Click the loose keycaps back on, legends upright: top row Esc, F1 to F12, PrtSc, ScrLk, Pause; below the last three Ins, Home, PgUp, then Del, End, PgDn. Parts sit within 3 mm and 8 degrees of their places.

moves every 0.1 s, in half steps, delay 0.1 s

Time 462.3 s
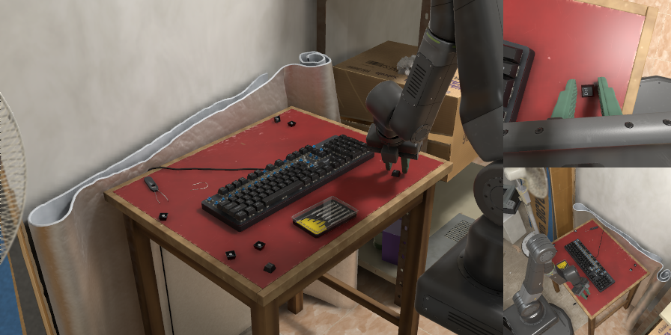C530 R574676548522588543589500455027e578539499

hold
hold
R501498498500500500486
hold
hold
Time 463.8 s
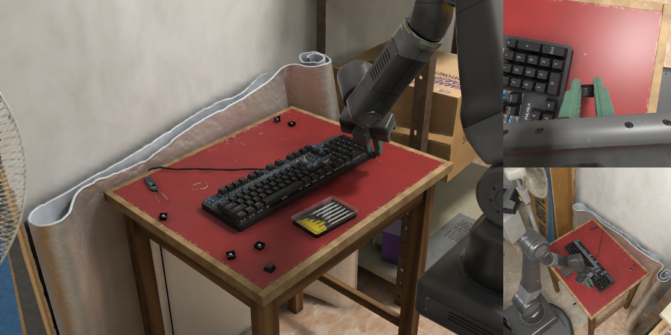C530 R555664553528588539582500442016e573538490

R385492529500528500500
R392508529500524500500
R421520522500518500500
R452522514500512500500
R479514506
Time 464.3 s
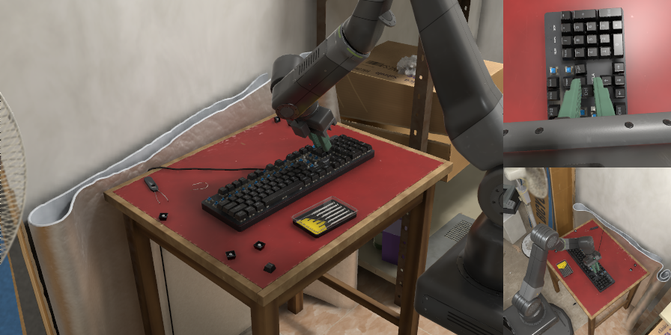C530 R531666559535588532569499427016e555548496

hold
hold
hold
hold
hold
R503502499
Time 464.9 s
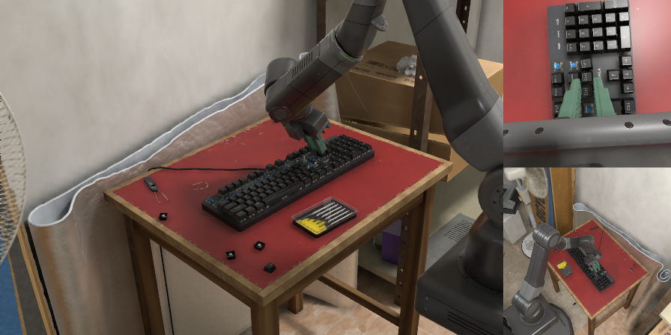C530 R530666560535588532568500427016e554548497

R502506501
R502510501
R502512501
R503510499
R501506498
